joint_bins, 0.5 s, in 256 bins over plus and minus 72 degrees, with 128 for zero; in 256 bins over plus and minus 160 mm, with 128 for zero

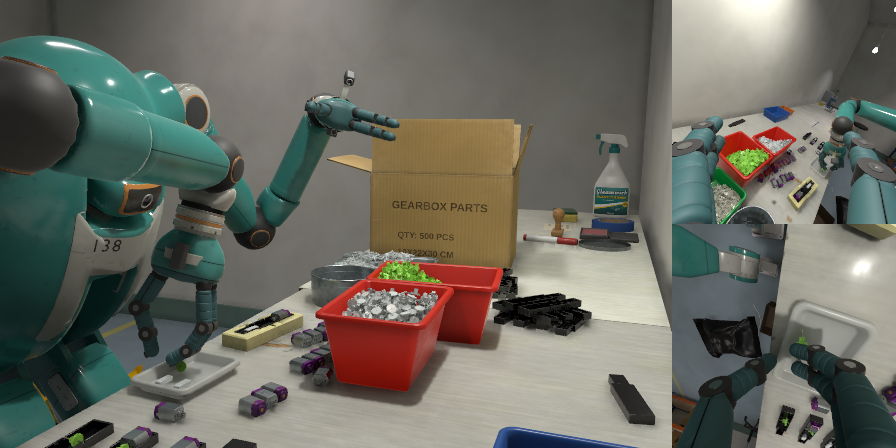R joints 100 56 -83 129 -91 94 -99, 326 -159 37, -16 -25 -95, 95 23 -22, 14, tips 0 -17 146, 12 14 146, -12 15 147. L joints 27 39 49 133 -71 76 -98, 405 271 316, 56 -82 -7, -78 -56 27, 126, tips 0 75 145, 12 -74 147, -12 -74 147. Torso joints 391. Camera 816 -807 316, -37 91 -16, 93 38 0

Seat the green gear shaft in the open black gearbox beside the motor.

128 127 128 126 128 128 127 31 128 128 128 128 129 128 128 128 128 128 128 128 128 128 128 128 255 128 128 128 128 128 128 128 128 128 128
